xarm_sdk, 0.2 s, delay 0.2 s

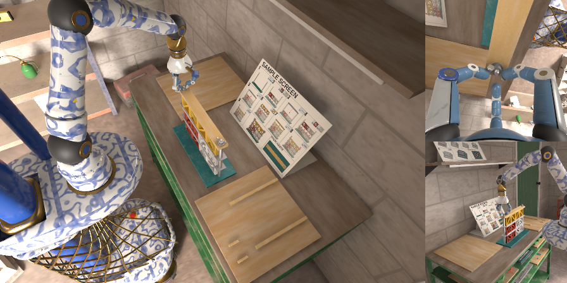R 484 184 251, 1 -1 -100, -96 28 -1, 26, tips 0 -21 132, 18 10 132, -18 11 133. Base. Camera 202 -577 992, 28 51 -81, 88 -48 0
arm.set_servo_cartesian([484.4, 183.7, 251.2, -179.5, -0.4, -106.5])
arm.set_gripper_position(153)
arm.move_thumb(0.0, -20.7, 132.4)
arm.move_index(18.2, 10.4, 132.4)
arm.move_middle(-17.6, 10.8, 132.7)
base.move(0.0, 0.0, 0.0)

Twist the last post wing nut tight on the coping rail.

arm.set_servo_cartesian([489.7, 183.2, 248.6, -179.6, 0.0, -136.2])
arm.set_gripper_position(154)
arm.move_thumb(0.0, -21.2, 132.5)
arm.move_index(17.5, 10.2, 132.6)
arm.move_middle(-17.7, 10.8, 132.9)
base.move(0.1, 0.0, 0.0)
